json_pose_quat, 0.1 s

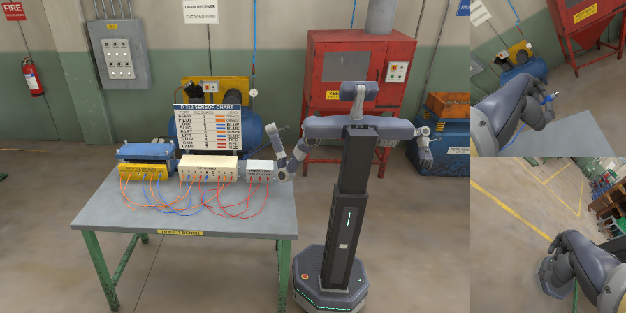R 283 -571 78, 0 -3 -100, -100 -3 0, 9, tips 17 30 107, 18 64 108, 6 44 74, -10 40 66, -22 39 59. L 414 387 195, 25 -23 -94, -97 -8 -23, 0, tips 19 -36 105, 18 -58 107, 7 -45 63, -10 -43 56, -22 -41 51. Base. Camera -1564 470 1232, 86 10 -51, 9 -100 -3
{"right": {"position": [0.283, -0.571, 0.078], "rotation": [0.010, 0.716, -0.697, 0.010], "gripper": 0.009, "thumb": [0.017, 0.030, 0.107], "index": [0.018, 0.064, 0.108], "middle": [0.006, 0.044, 0.074], "ring": [-0.010, 0.040, 0.066], "little": [-0.022, 0.039, 0.059]}, "left": {"position": [0.414, 0.387, 0.195], "rotation": [0.002, -0.716, 0.677, -0.171], "gripper": 0.000, "thumb": [0.019, -0.036, 0.105], "index": [0.018, -0.058, 0.107], "middle": [0.007, -0.045, 0.063], "ring": [-0.010, -0.043, 0.056], "little": [-0.022, -0.041, 0.051]}, "base": [0.000, 0.000, 0.000]}

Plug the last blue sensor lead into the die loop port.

{"right": {"thumb": [0.018, 0.030, 0.106], "index": [0.017, 0.063, 0.108], "little": [-0.021, 0.039, 0.059]}, "left": {"position": [0.415, 0.367, 0.243], "rotation": [0.004, -0.718, 0.661, -0.221], "thumb": [0.021, -0.053, 0.095], "index": [0.022, -0.042, 0.097], "ring": [-0.010, -0.043, 0.055], "little": [-0.021, -0.041, 0.052]}}
